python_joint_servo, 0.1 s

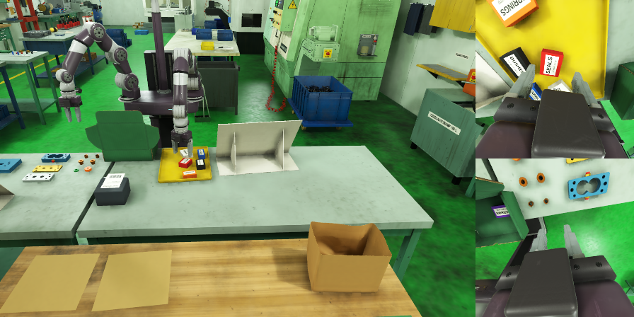R joints 42 14 13 114 4 37 -45, 324 -419 1061, 6 0 -100, 0 -100 0, 36. L joints -5 42 11 98 1 28 -20, 472 147 931, -1 0 -100, -43 -90 1, 76. Torso joints 771. Base. Camera 1906 307 1695, -87 8 -49, 8 100 2
right.servo_j([0.741, 0.240, 0.234, 1.984, 0.064, 0.641, -0.787])
right.gripper.move(0.036)
left.servo_j([-0.096, 0.740, 0.195, 1.715, 0.012, 0.495, -0.356])
left.gripper.move(0.076)
torso.move(0.771)
base.move(0.000, 0.000, 0.000)

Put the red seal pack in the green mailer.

left.servo_j([-0.091, 0.753, 0.199, 1.709, 0.011, 0.485, -0.361])
